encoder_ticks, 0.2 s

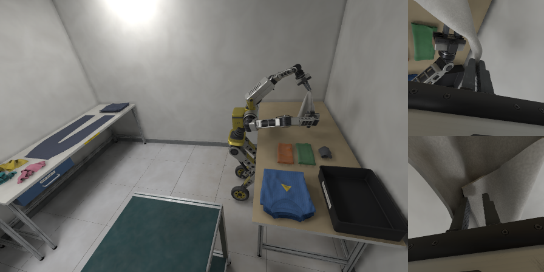R joints 110 19 -126 66 -144 -52 73, 568 50 1043, 4 99 -11, -100 4 0, 24. L joints 140 16 -100 58 -63 84 141, 529 59 1258, 54 -26 -80, 84 17 52, 4. Torso joints 300. Base. Camera 148 -1687 1913, -29 79 -54, 96 26 -13
3297,2269,614,2796,407,1459,2880,24,3641,2231,914,2705,1330,3003,3650,4,300,0,0,2048

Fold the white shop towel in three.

3297,2270,614,2797,408,1459,2879,24,3641,2231,914,2704,1330,3003,3652,2,300,0,0,2048
